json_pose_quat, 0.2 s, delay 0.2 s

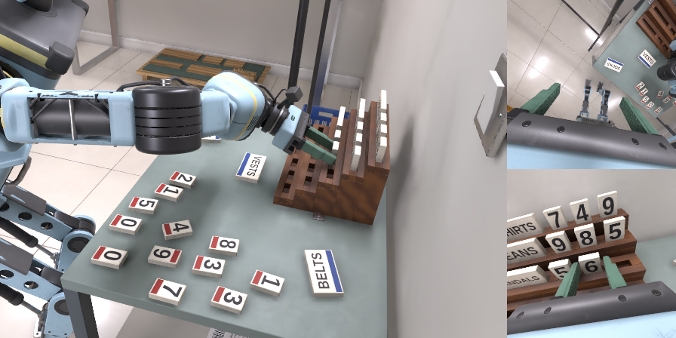R 719 -236 101, 83 -41 -37, -44 -90 0, 43. L 474 154 384, 0 0 -100, 0 -100 0, 110. Base. Camera 356 -959 594, 22 79 -58, 97 -21 8
{"right": {"position": [0.719, -0.236, 0.101], "rotation": [0.126, 0.808, -0.186, 0.545], "gripper": 0.043}, "left": {"position": [0.474, 0.154, 0.384], "rotation": [0.000, 1.000, 0.001, 0.000], "gripper": 0.110}, "base": [0.000, 0.000, 0.000]}

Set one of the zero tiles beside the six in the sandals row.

{"right": {"position": [0.689, -0.232, 0.113], "rotation": [0.122, 0.822, -0.188, 0.523]}}
